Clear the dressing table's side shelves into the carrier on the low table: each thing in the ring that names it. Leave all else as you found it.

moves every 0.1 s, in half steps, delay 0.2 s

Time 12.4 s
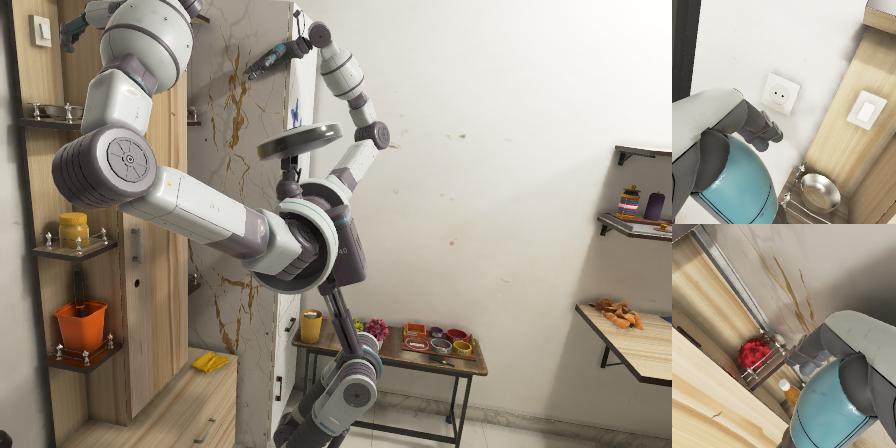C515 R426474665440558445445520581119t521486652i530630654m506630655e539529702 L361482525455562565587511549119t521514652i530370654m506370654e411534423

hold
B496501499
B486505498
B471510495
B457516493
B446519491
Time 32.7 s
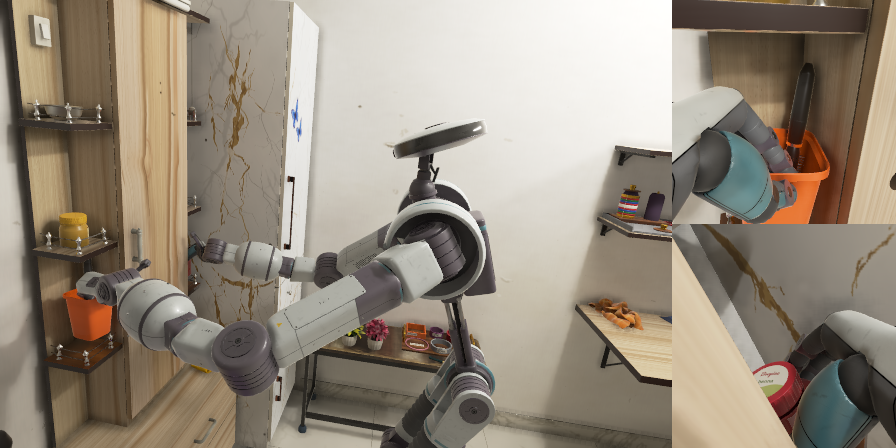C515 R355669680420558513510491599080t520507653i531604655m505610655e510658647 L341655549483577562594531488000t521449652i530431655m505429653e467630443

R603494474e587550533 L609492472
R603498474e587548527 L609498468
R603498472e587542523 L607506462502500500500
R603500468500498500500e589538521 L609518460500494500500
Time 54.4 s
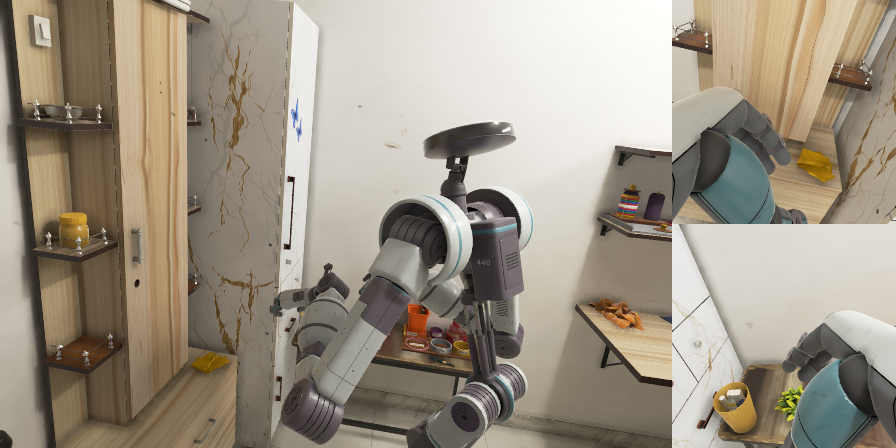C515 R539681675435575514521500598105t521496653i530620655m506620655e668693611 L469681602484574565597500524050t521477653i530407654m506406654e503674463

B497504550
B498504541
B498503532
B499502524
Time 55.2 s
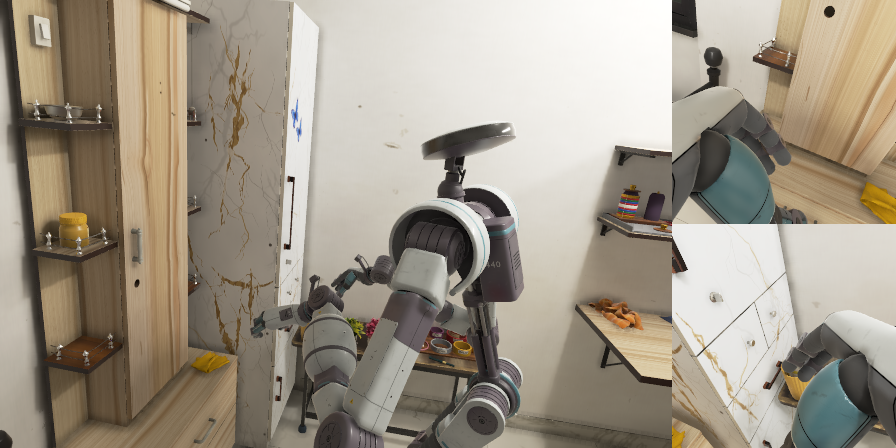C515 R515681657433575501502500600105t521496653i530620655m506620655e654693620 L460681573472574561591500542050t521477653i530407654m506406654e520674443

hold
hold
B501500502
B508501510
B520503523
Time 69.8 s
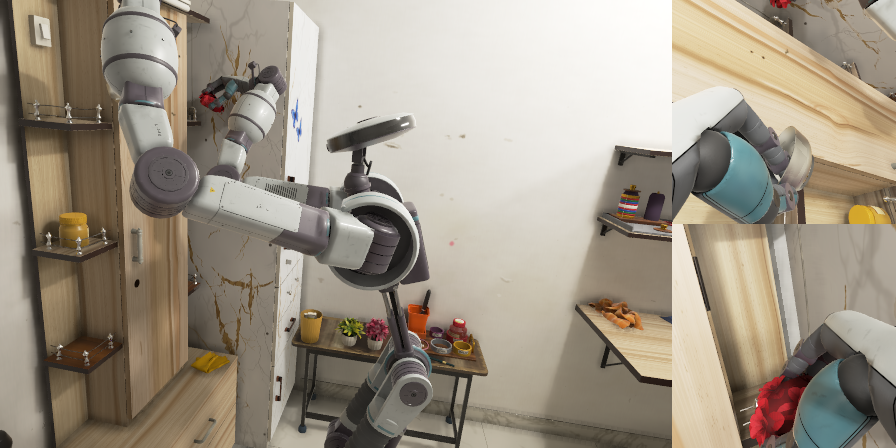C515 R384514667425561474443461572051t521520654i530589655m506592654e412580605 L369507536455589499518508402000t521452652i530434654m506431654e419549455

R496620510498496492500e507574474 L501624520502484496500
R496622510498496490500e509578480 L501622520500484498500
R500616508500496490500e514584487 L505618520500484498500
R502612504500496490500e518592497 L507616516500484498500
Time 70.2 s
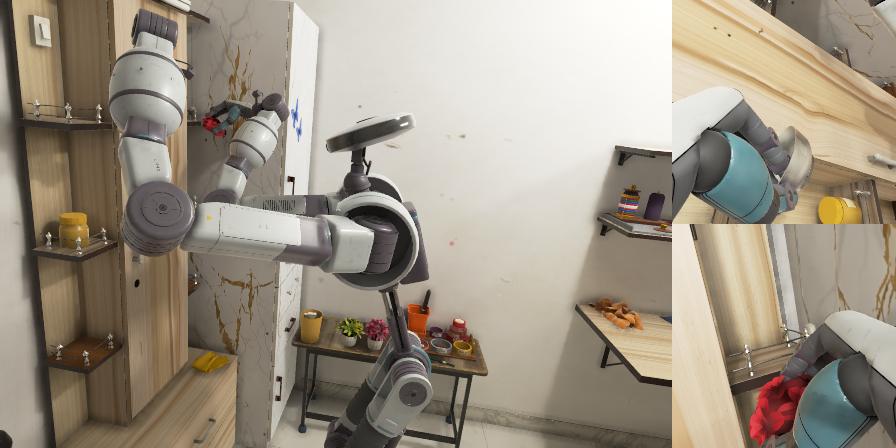C515 R384535668428563472440464572051t521520654i530589655m506592654e414597601 L369528538457590495527508404000t521452652i530434654m506431654e420564446

R502616506500498490500e524606509 L505618516502486500500
R500620506498498490500e533624523 L503622516502486500500
R498618506498498490500e544636542 L501620518500484500500
R498616504498496490500e560646556 L503618518500484498500
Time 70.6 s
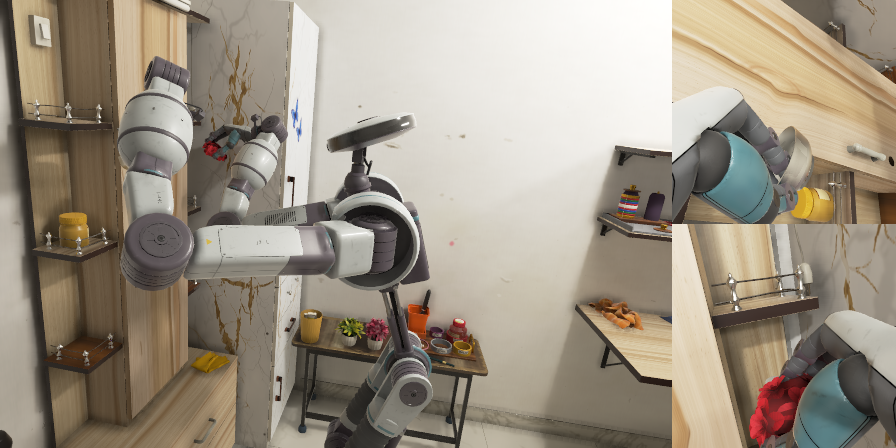C515 R385558669432567470437468571051t521520654i530589655m506592654e418618602 L370552541457590491537508407000t521452652i530434654m506431654e422578440

R502618504500496492500e574652561 L505620520500484498500
R504614500500496492500e588646561 L507614516500484500500
R504616496498496492500e602642560 L509618514500482500500e510576498
R504614494498496492500e614634560 L508616512500482500500e510578502
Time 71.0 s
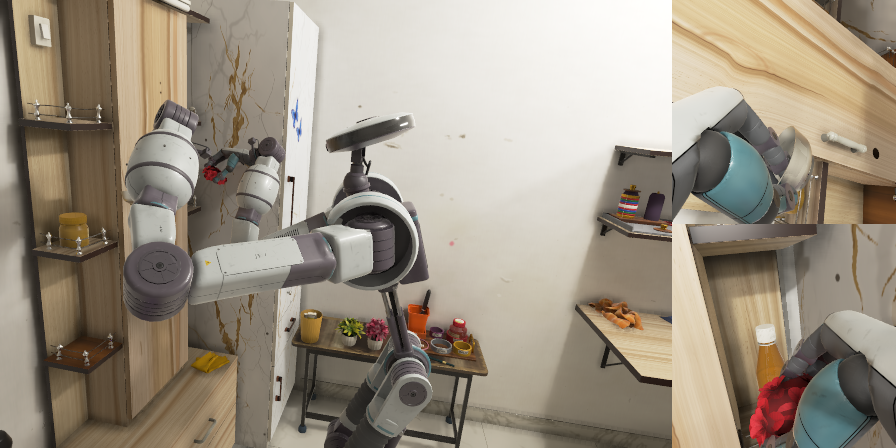C515 R385581669437571469434472570051t521520654i530589655m506592654e433647613 L371576545459590486548508412000t521452652i530434654m506431654e424590437

R504618492498496492500e626626559 L509620514500482500500e512574502
R504618492498496492500e634614559 L508618512500482500500i499514494e516562495
R506616490496496492500e644602561 L512618512500480500500
R510614488498496492500e652588562 L514618509500480500500
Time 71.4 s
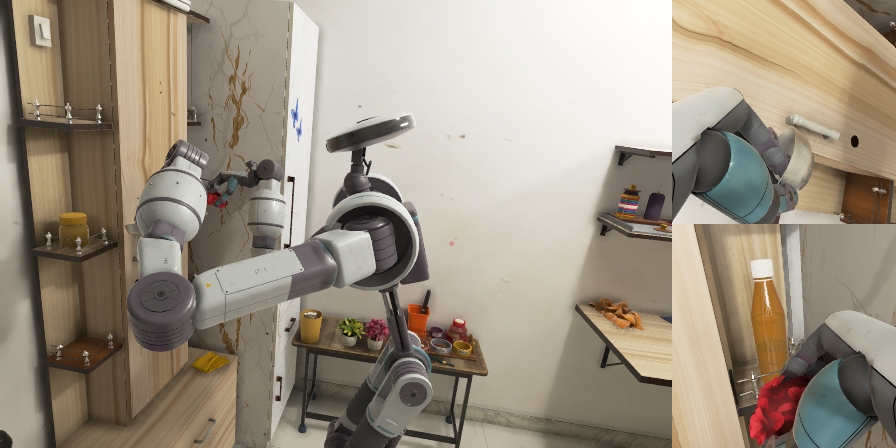C515 R386604668442575467431477569051t521520654i530589655m506592654e457672625 L373599547461590481558508419000t521452652i530434654m506431654e427604437

R509614484498496492500e659576564 L514618507500482500500
R511612480498496494500e661560564 L514618501500482500500
R515612469498496494500e654550550 L518618493500482500500
R519608461498498494500e628542507 L523614483500484500500
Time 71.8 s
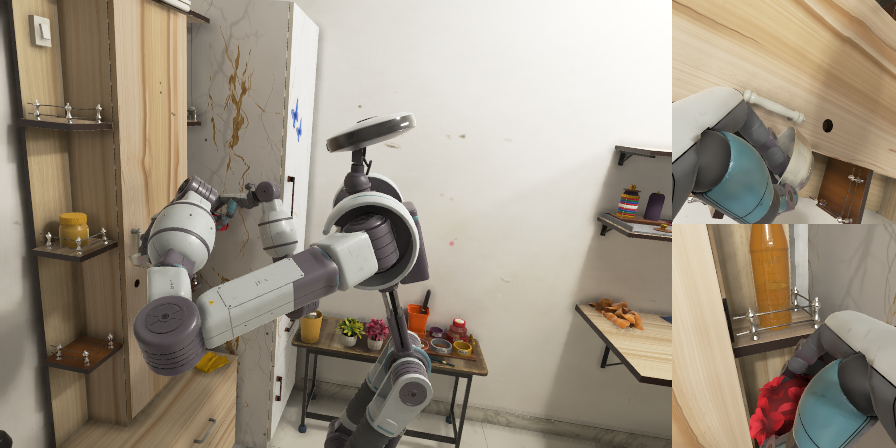C515 R389627665448578465428482567051t521520654i530589655m506592654e488688638 L376623548464590476569508428000t521452652i529434654m506431654e431617437

R522604453498498494500e622534495 L529610471500486500500
R526598447498498496500e615528484 L533606461500488500500
R530596441500498496500e615524482 L536602451500490500500
R532594439498498496500e614516486 L540598448500490500500
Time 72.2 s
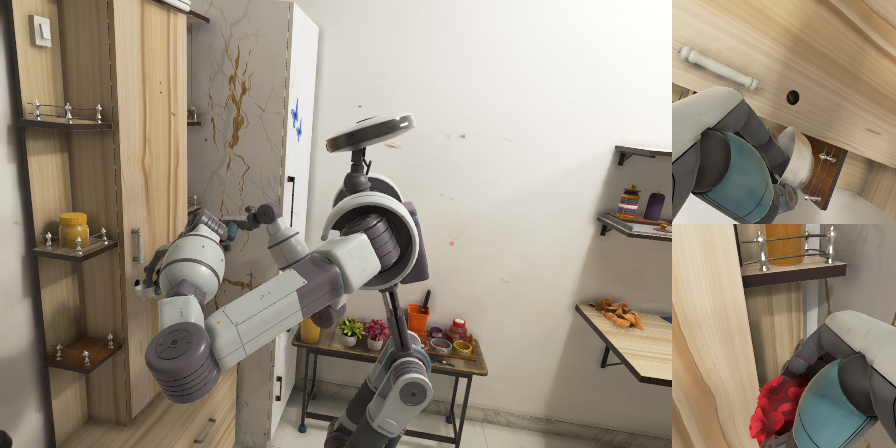C515 R393648656451580464427485566051t521520654i530589655m506592654e513695639 L381646543467590473576508435000t521452652i529434654m506431654e440627432

R532592437498498496500e612508492 L540596442500490500500
R534594439498498496500e612500504 L540598444500492500500
R534594437500498496500e601502484 L540598442500492500500
R534592437500498496500e596494496 L540596442500492500500
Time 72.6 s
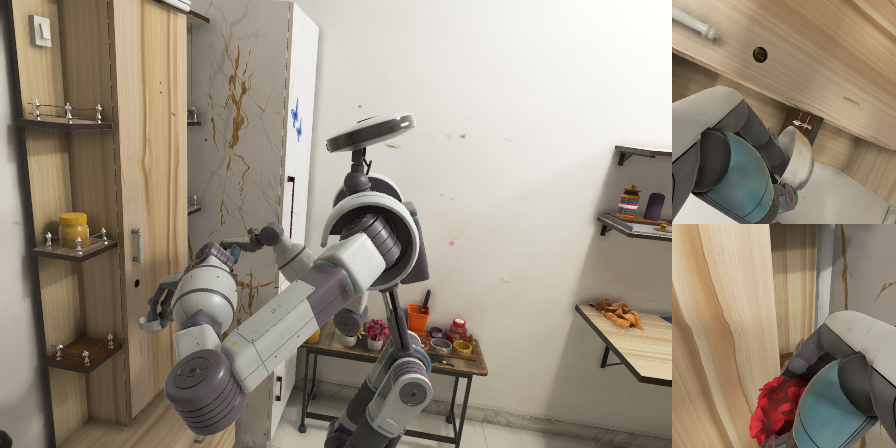C515 R400667643454581463426488566051t521520654i530589655m506592654e536697637 L389665532469590471580508440000t521452652i529434654m506431654e454634421

R532590435498498496500e588492491 L540594442500490500500
R532592437e581492477 L540596442500490500500
R532592439498498496500e573490483 L540596444500490500500
R530588441e566488494 L536592445500492500500
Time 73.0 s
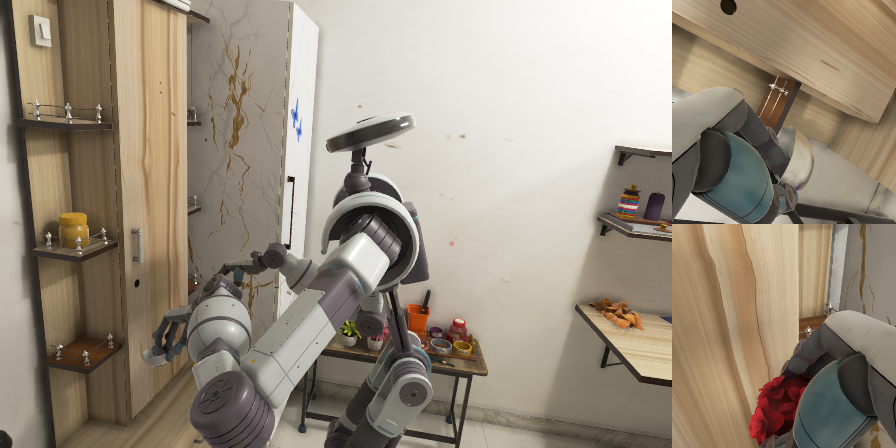C515 R407688629456582462425490565051t521520654i530589655m506592654e554696634 L398687519471590468584508446000t521452652i529434654m506431654e468637412

R526576449500500496500e554490490 L532582451500494500500
R522564455e542490490 L528568459500494500500t505484494
R517548467500498498500e528490501 L521548469
R513536477500498498500e519490517 L515536479500496500500
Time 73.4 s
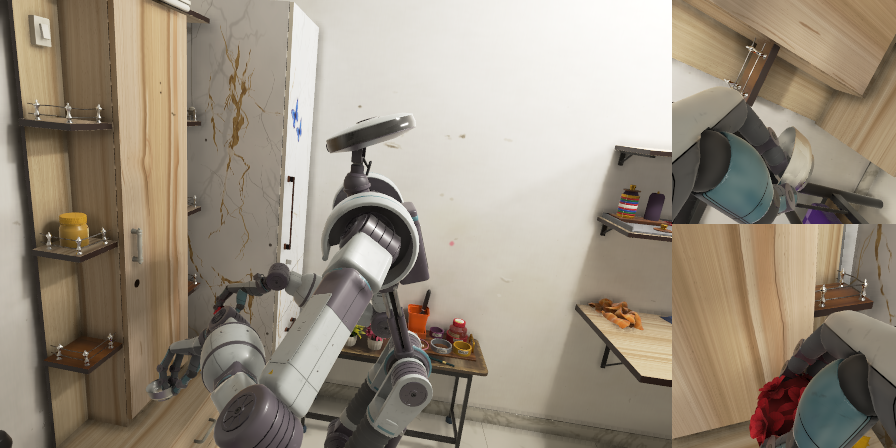C515 R412701620458582462424492565051t521520654i530589655m506592654e565694631 L404701510472590467586508449000t521452652i529434654m506431654e479637406

R506518490e509496514 L508518492
Re500498510 L502506498
hold
hold
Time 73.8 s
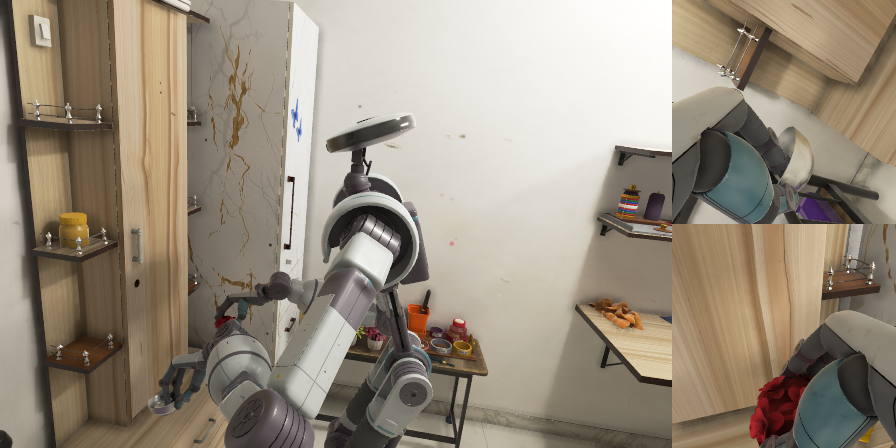C515 R413706617459583462424492564051t521520654i530589655m506592654e567692633 L406706508473590467587508451000t521452652i529434654m506431654e482638405

hold
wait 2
R498500500
hold
hold
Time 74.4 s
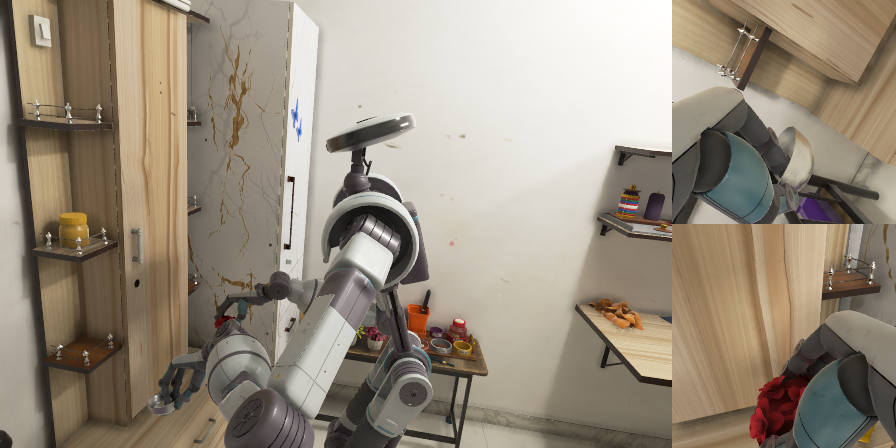C515 R413706617459583461424492564051t521520654i530589655m506592654e567692633 L406706507473590467587508451000t521452652i529434654m506431654e482638405

hold
B499500498
B495499490
B487499476
B478498460
L506496500 B470498446
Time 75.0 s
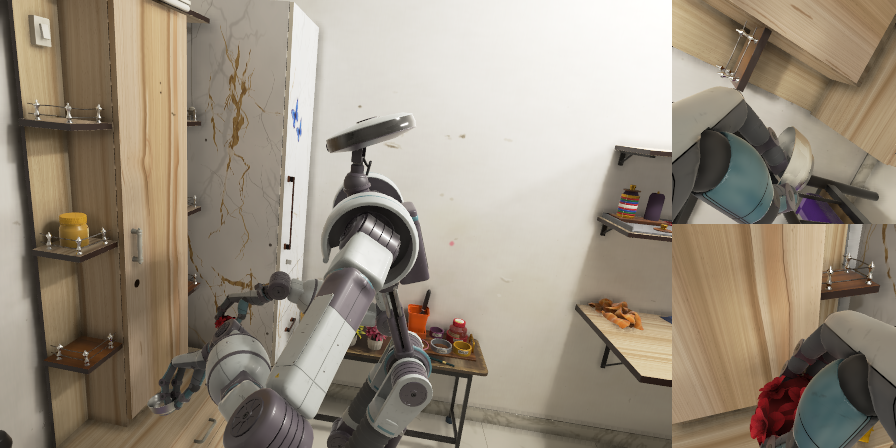C515 R415706619459583462425492565051t521520654i530589655m506592654e571692633 L406706510473591468586508450000t521452652i529434654m506431654e480637407

B464497435
B460497427
B458497422
B458498421
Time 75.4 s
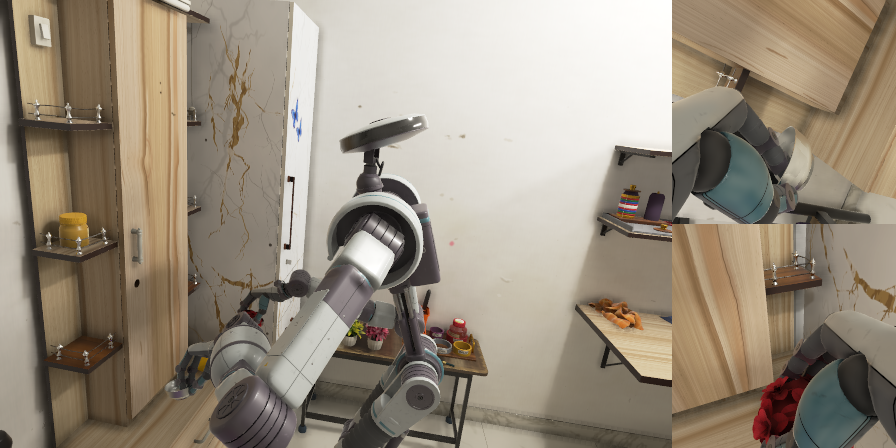C515 R443706640452583470438492578051t521520654i530589655m506592654e597692626 L415706534467590473576508435000t521452652i529434654m506431654e470637419

B459498424
B462498431
B467497440
B474498452
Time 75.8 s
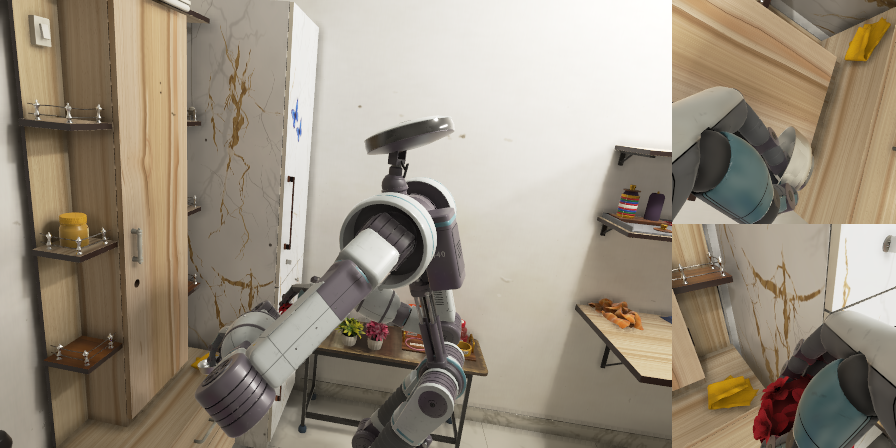C515 R476706656448583479453492588051t521520654i530589655m506592654e628692612 L428706557462590479562508422000t521452652i529434654m506431654e459637436

B483498467
B492499483
B498499493
B500498491
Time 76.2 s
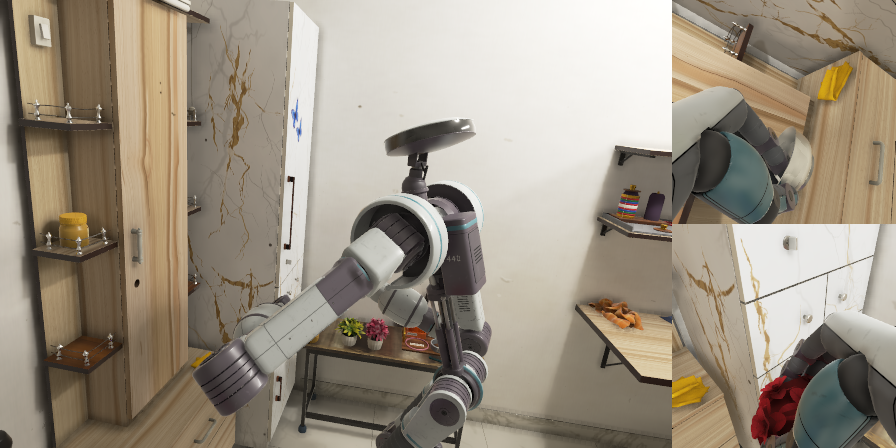C515 R499705663445582486465492593051t521520654i530589655m506592654e642692603 L440705571460590484552508415000t521452652i529434654m506431654e456637445

B500495482
B498492471
B497490462
B497488453
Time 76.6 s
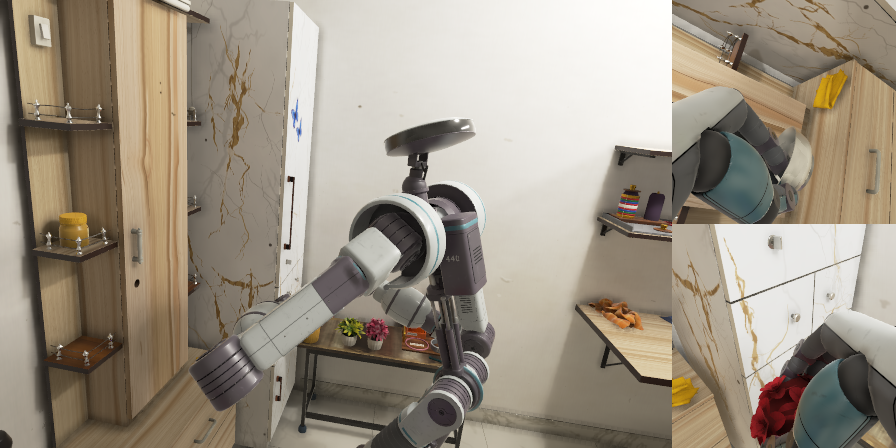C515 R503706667445583488468492594051t521520654i530589655m506592654e645692601 L441706577460590486549508413000t521452652i529434654m506431654e452637452

B497486446
B496484438
B496482432
B495480425
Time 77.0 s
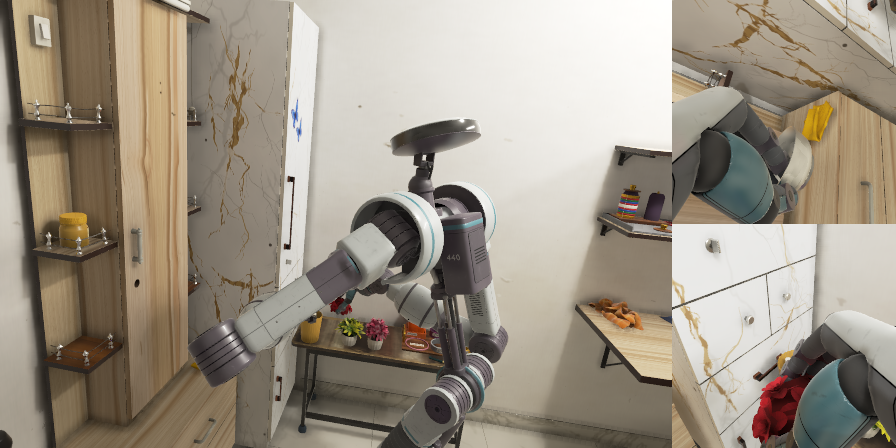C515 R528706681444583497483492598051t521520654i530589655m506592654e656692595 L452706602458590492535508407000t521452652i529434654m506431654e444637475

B495479421
B494478416
B495478414
B494477411
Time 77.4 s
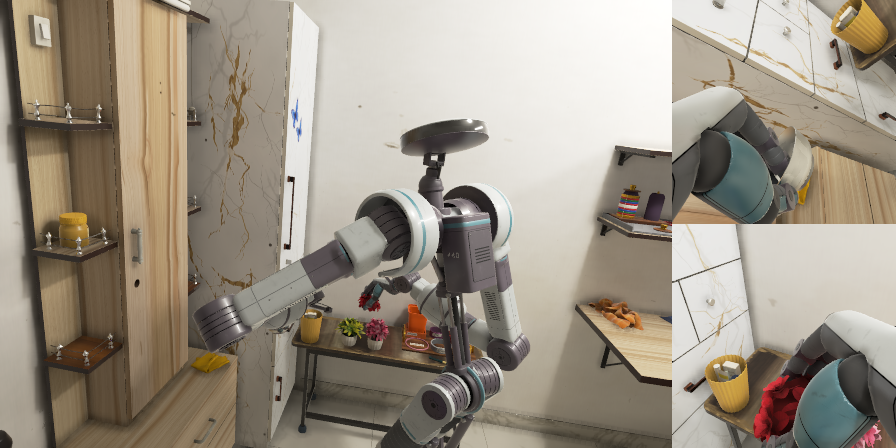C515 R559706693444583507502492600051t521520654i530589655m506592654e671692582 L470706629457590500517508402000t521452652i529434654m506431654e438637511

B494477411
B494477410
B494477412
B495477414
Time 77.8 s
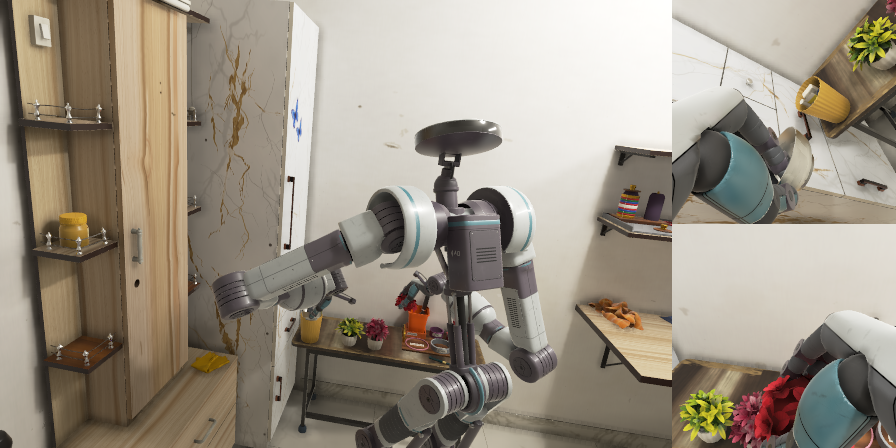C515 R603706700448583521526493596051t521520654i530589655m506592654e685692565 L501706660459590510492508401000t521452652i529434654m506431654e441637553

B495478417
B495480421
B495481426
B496482432
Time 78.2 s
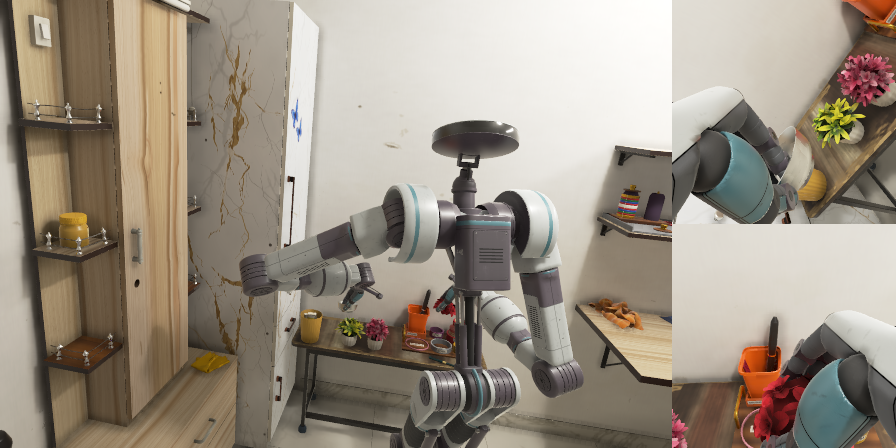C515 R646706696454583532548493587051t521520654i530589655m506592654e693692545 L537706681462590520469508405000t521452652i529434654m506431654e453637591

B496484439
B497486447
B498488455
B498490463
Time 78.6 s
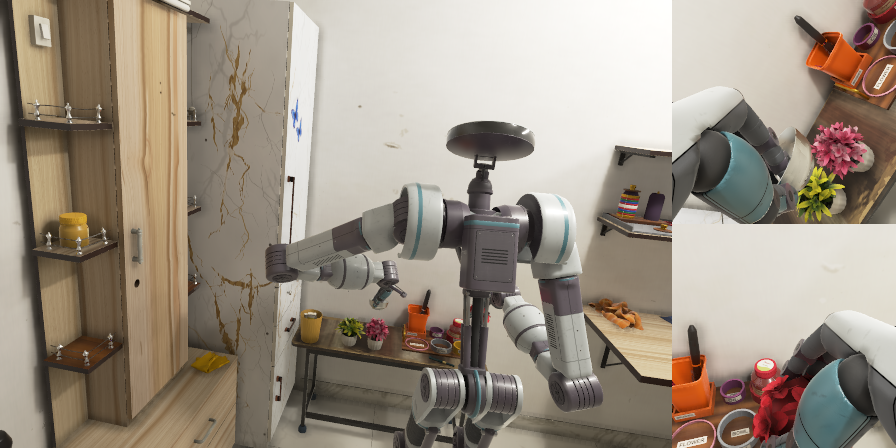C515 R678706685461583540563493577051t521520654i530589655m506592654e696692530 L568706691466590527452508413000t521452652i529434654m506431654e468637616

B498493472
B499496481
hold
hold
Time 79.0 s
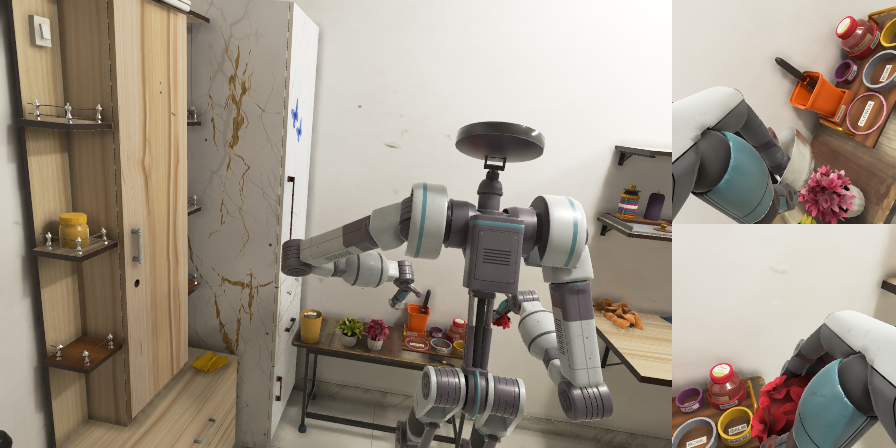C515 R693706678465583544570492571051t521520654i530589655m506592654e697692522 L585706694469590530444508418000t521452652i529434654m506431654e477637628

hold
hold
hold
R483512515500502500500e489506514 L491522486
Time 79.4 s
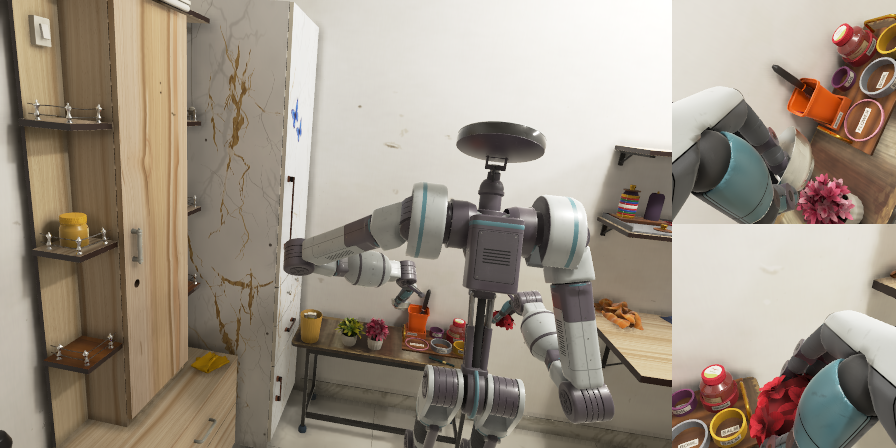C515 R694706677465583544571492570051t521520654i530589655m506592654e696692522 L585706694470590530443508418000t521452652i529434654m506431654e477637628

R461526531500506500500e487512529 L479546475
R438542548500510500500e484516547 L467574461
R428548557500510500500e498516556 L460584455
R422552563500510500500e490518566 L458590450
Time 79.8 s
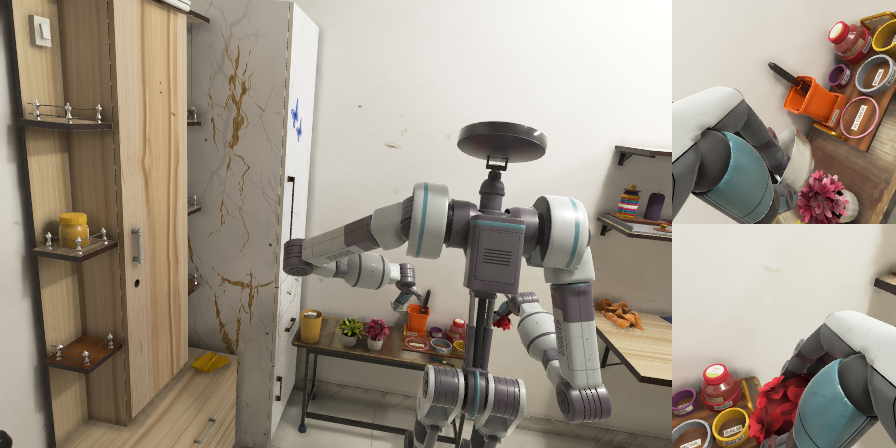C515 R688710682467583545574493567051t521520654i530589655m506592654e694694527 L582713690470590530443508418000t521452652i529434654m506431654e475638624

R422554563500512500500e495516572 L460588449
R420554563500512500500e503512578 L464578457
R422552563500512498500e511510584 L469568463
R424554563500512500500e501510588 L477552473t505484495i500515494
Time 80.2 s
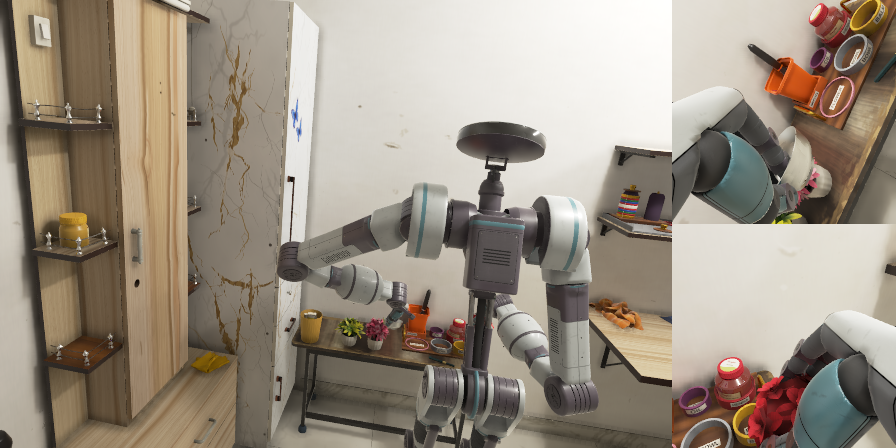C515 R674720694470583548578492562051t521520654i530589655m506592654e694698541 L575729681470590530443508418000t521452652i529434654m506431654e472639616

R422554563500512500500e502506594 L483538479
R422552563500510500500e510500604 L492518490
R424552563498510500500e514494612
R424556561498510500500e508490618
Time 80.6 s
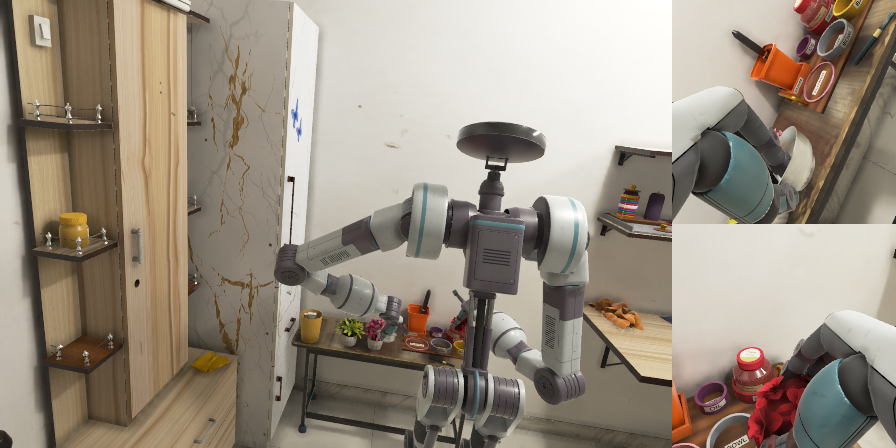C515 R657731708475583551583491555051t521520654i530589655m506592654e694699560 L571739676470590530443508418000t522452652i531434654m506431654e471640613

R424552563500512500500e482490611
R424552563500512500500e445494592 L500500500
R422552563498510500500e415496577
R424554561498510500500e407492572
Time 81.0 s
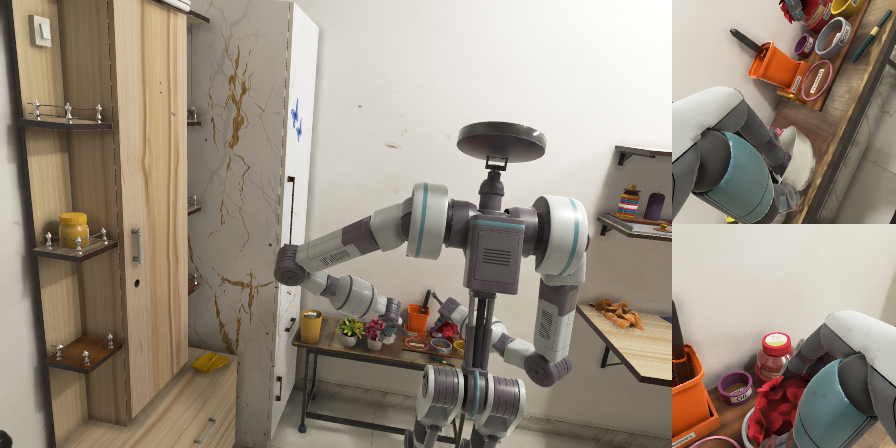C515 R644741719479583552587491548051t521520654i530589655m506592654e691697582 L571739676470590530443508418000t522452652i531434654m506431654e471640613

R432554561500508500500
R448558556500506500500
R466560551500504500500e457478568
R482560543e483474571
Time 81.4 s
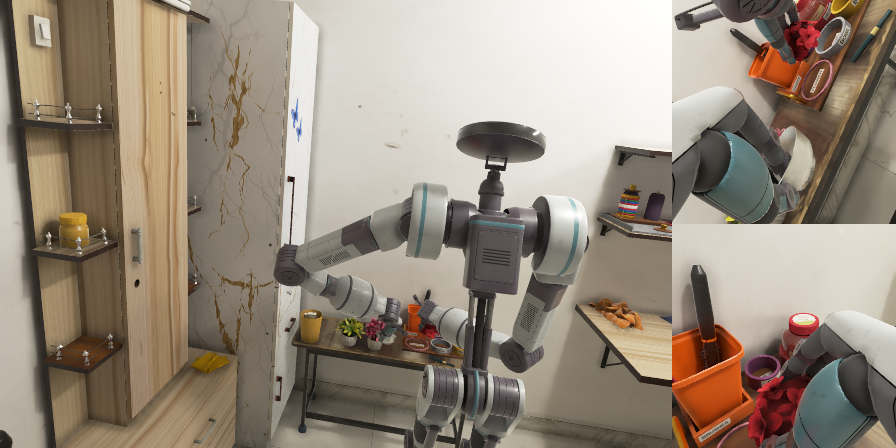C515 R629752732483583553590491543051t521520654i530589655m506592654e673695596 L571739676470590530443508418000t522452652i531434654m506431654e471640613

R491556538e497472570
R495548530e500474560
R497536522498500502500e504478550 Li498515493m501506498
R498518512e505486530
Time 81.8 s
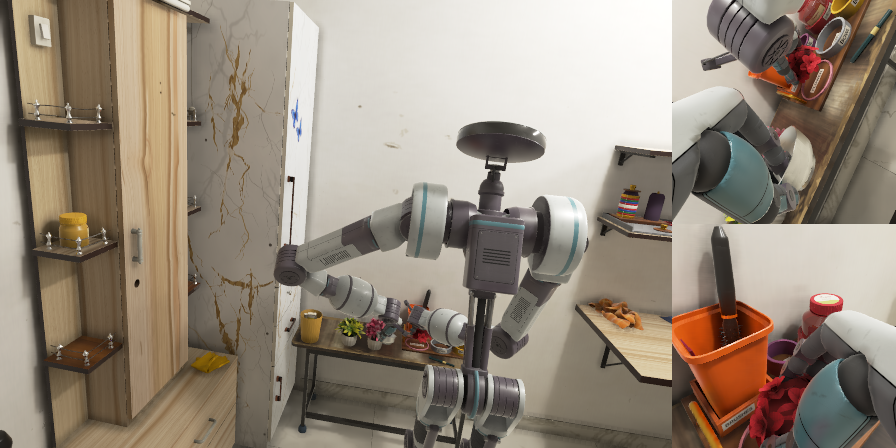C515 R625765741484583554591491541051t521520654i530589655m506592654e671689610 L571739676470590530443508418000t522452652i531434654m506431654e471640613

hold
R500500500 Li500514494
hold
hold
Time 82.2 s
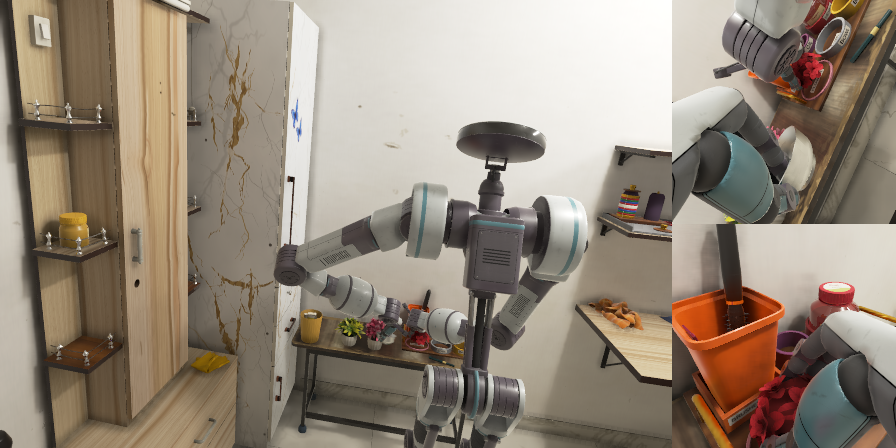C515 R625767743483583553591492541051t521520654i530589655m506592654e671688614 L571739676470590530443508418000t522453653i528435654m506432654e471640613

hold
hold
R498500500 L498500500
hold
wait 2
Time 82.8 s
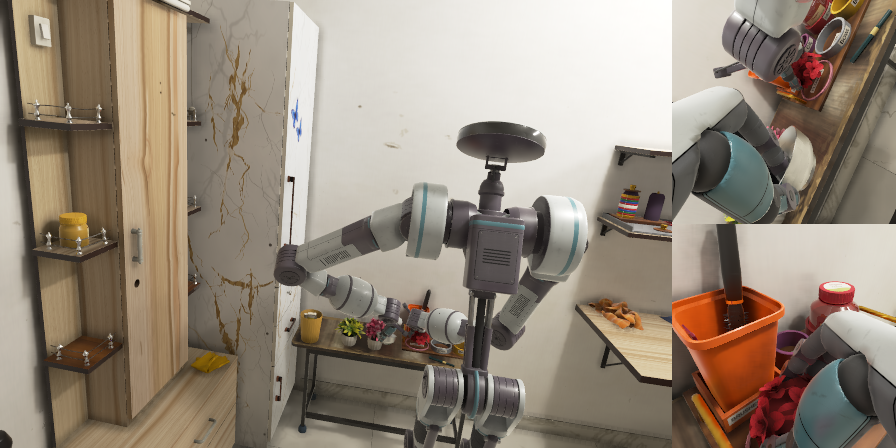C515 R625767743483583553591492542051t521520654i530589655m506592654e671688614 L570739676470590530443508418000t522453653i529435654m506432654e471640613

R496514498e500494512
R494526496e501488524
R494534496e501484530
R496532498e499484528
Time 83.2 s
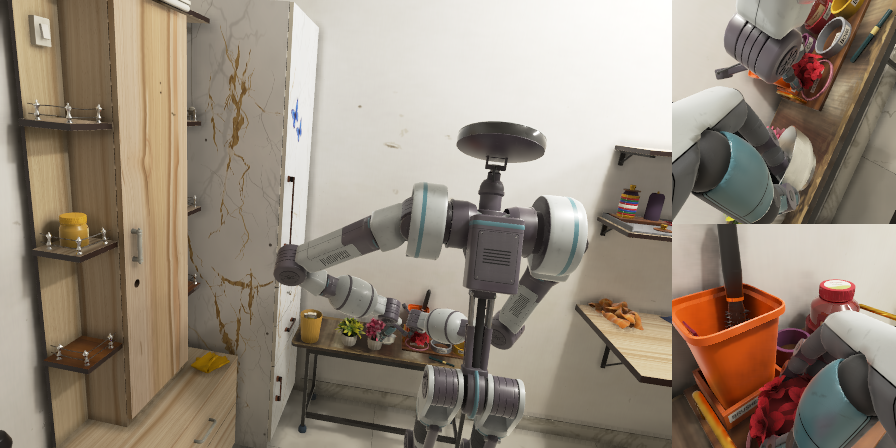C515 R624770742483583553591492541051t521520654i530589655m506592654e671686616 L570739676470590530443508418000t522453653i529435654m506432654e471640613

R498530498500500500500e497488524
R500522500e495490518
R502514500e496494510
R502506500e498498504
